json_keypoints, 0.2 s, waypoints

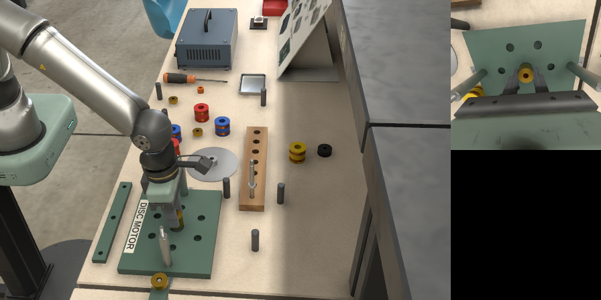R 527 -275 53, 9 0 -100, 0 -100 0, 27. Camera 726 -932 782, -10 76 -64, 99 10 -4
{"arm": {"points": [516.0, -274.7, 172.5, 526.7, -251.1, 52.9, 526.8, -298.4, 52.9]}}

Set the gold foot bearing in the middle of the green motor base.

{"arm": {"points": [515.5, -274.5, 168.7, 526.3, -264.3, 49.2, 526.3, -284.6, 49.2]}}
